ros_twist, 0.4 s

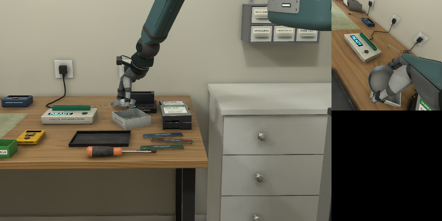R 520 -528 89, 21 15 -97, 33 -94 -7, 82, tips 15 -5 125, 21 94 125, 4 91 125. Camera 378 842 444, -1 -96 -27, -100 1 0

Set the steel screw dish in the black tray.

twist: {linear: {x: 0.072, y: 0.189, z: -0.020}, angular: {x: 0.02, y: -0.20, z: 0.04}}
gripper: {position: 0.067}
thumb: {thumb_x: 0.001, thumb_y: -0.003, thumb_z: 0.000}
index: {index_x: -0.003, index_y: 0.001, index_z: 0.000}
middle: {middle_x: 0.000, middle_y: 0.000, middle_z: 0.000}
